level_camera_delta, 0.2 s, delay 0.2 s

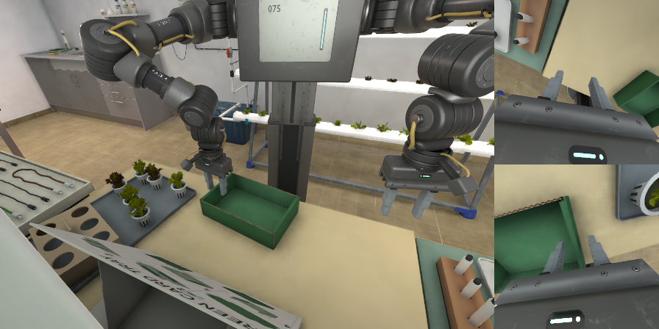R -117 476 585, 0 100 1, -83 0 55, 44. L 307 365 356, 1 100 0, -99 1 17, 50. Base. Camera 533, -2 55 83, 100 4 0

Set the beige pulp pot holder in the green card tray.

R470436485500502500500 L500500500 B500500500
